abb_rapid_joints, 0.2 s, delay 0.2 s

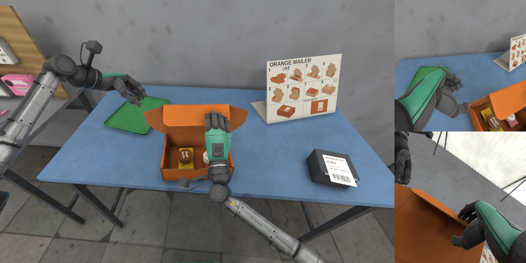R joints 10 21 -48 100 -104 -52 114, 516 -43 201, 98 5 -21, 21 0 98, 47, tips 15 16 125, 21 78 125, 4 80 125, -13 78 122, -28 80 109. L joints 44 39 -22 87 71 -71 29, 588 192 258, -9 -63 -77, -100 5 8, 39, tips 15 -20 124, 21 -74 125, 4 -74 125, -12 -75 122, -27 -77 109. Torso joints 327. Base. Head 0 43. Camera 104 0 585, 70 -1 -71, -1 -100 0
T_ROB_R: MoveAbsJ [10.4,21.3,-48.5,99.9,-103.8,-51.7,113.6], vmax, fine, tool0;
T_ROB_R: g_MoveTo 47.4;
T_ROB_R: Set_thumb [15.0,16.3,124.8];
T_ROB_R: Set_index [20.8,77.8,125.2];
T_ROB_R: Set_middle [4.0,79.6,125.2];
T_ROB_R: Set_ring [-12.6,78.3,122.0];
T_ROB_R: Set_little [-27.7,80.2,109.0];
T_ROB_L: MoveAbsJ [44.2,38.8,-21.7,86.8,71.1,-70.8,29.3], vmax, fine, tool0;
T_ROB_L: g_MoveTo 39.4;
T_ROB_L: Set_thumb [15.1,-19.6,124.2];
T_ROB_L: Set_index [21.1,-74.2,125.1];
T_ROB_L: Set_middle [3.9,-73.9,125.1];
T_ROB_L: Set_ring [-12.2,-75.0,121.9];
T_ROB_L: Set_little [-27.3,-77.2,108.9];
Set_torso [326.5];
Set_base [0.0,0.0,0.0];
Set_head [-0.4,42.6];

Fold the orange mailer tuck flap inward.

T_ROB_R: MoveAbsJ [11.4,21.7,-49.1,100.0,-106.0,-53.1,115.0], vmax, fine, tool0;
T_ROB_R: g_MoveTo 42.0;
T_ROB_R: Set_thumb [15.1,16.9,125.2];
T_ROB_R: Set_index [21.0,74.0,124.7];
T_ROB_R: Set_middle [3.9,72.7,124.2];
T_ROB_R: Set_ring [-12.6,78.3,122.1];
T_ROB_R: Set_little [-27.9,79.3,109.2];
T_ROB_L: MoveAbsJ [44.6,38.7,-21.8,86.1,71.3,-71.0,29.0], vmax, fine, tool0;
T_ROB_L: g_MoveTo 39.5;
T_ROB_L: Set_thumb [15.3,-20.0,124.2];
T_ROB_L: Set_index [21.1,-73.5,125.1];
T_ROB_L: Set_middle [3.9,-74.3,125.1];
T_ROB_L: Set_ring [-12.3,-75.0,121.1];
T_ROB_L: Set_little [-27.5,-77.5,108.9];
Set_base [0.0,-0.1,0.0];
